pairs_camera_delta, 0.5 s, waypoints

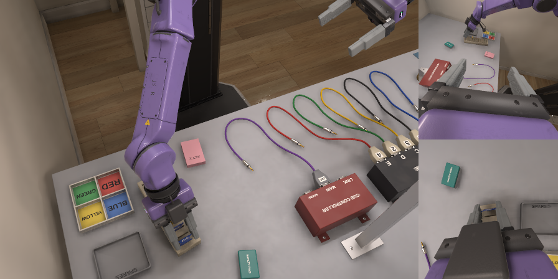R -54 208 731, 27 84 47, -85 44 -31, 34. L 275 -225 721, -80 57 18, -43 -77 48, 94. Camera 780, 1 -57 -82

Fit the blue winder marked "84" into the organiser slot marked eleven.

R: position x=+0 y=+8 z=+11 rotation rx=+0.0 ry=-0.1 rz=+0.0 grip=-6 | L: position x=+0 y=+0 z=+0
